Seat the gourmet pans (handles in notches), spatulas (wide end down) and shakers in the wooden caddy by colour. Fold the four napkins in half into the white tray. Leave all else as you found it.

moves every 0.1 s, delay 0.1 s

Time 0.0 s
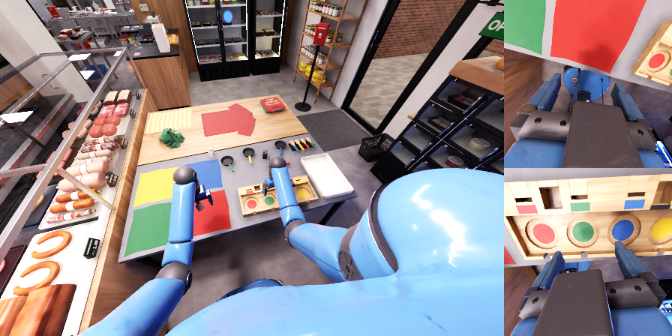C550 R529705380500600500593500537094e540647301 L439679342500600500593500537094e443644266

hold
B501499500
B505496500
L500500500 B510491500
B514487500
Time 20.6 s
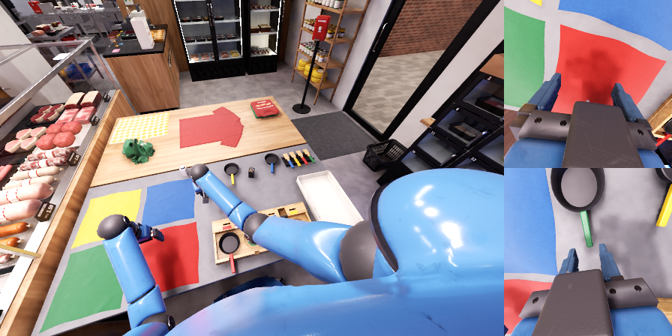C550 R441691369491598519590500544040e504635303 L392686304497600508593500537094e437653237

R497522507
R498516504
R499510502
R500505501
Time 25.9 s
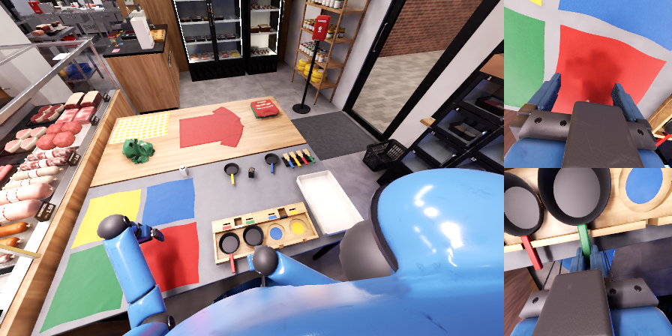C550 R507694291495598520597500524013e583645249 L392686304497600508593500537094e437653237

R500505500
R500505500
R500505500
R500505500
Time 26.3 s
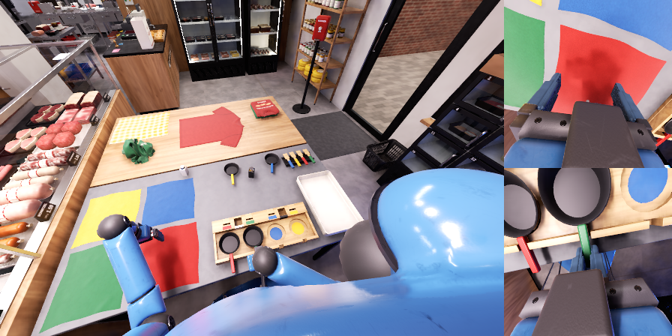C550 R507696291495598520597500524013e583645249 L392686304497600508593500537094e437653237

R500505500501500501500
R500505500
R501504500
R500502500
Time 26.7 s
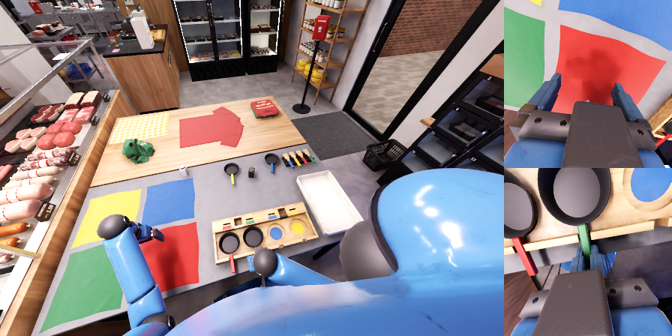C550 R507699291495598521597500524013e584645249 L392686304497600508593500537094e437653237

R500501500
hold
hold
R500500500499500500523
hold
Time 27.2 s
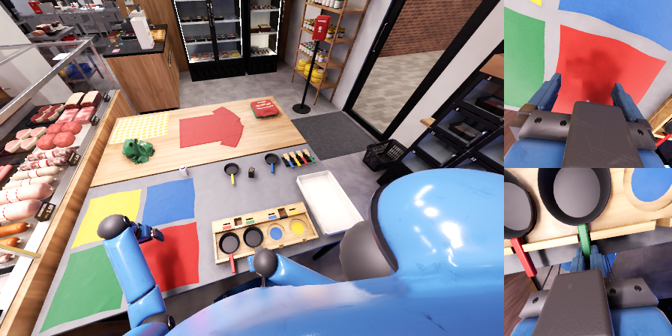C550 R507699291494598521597500524013e584645249 L392686304497600508593500537094e437653237

hold
hold
hold
hold
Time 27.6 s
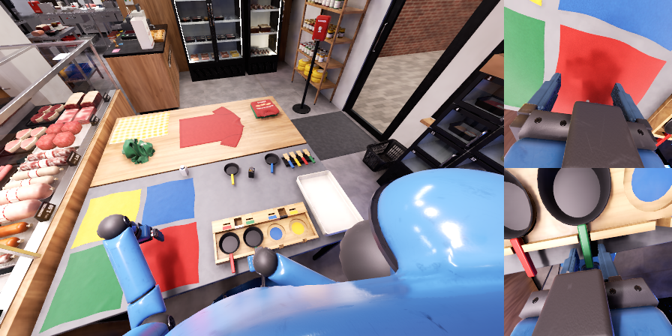C550 R507699291494598520597501524036e584645248 L392686304497600508593500537094e437653237

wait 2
R500491500501500500500
R500480501502500500503
R499470503503500500500
R497464507504500500505
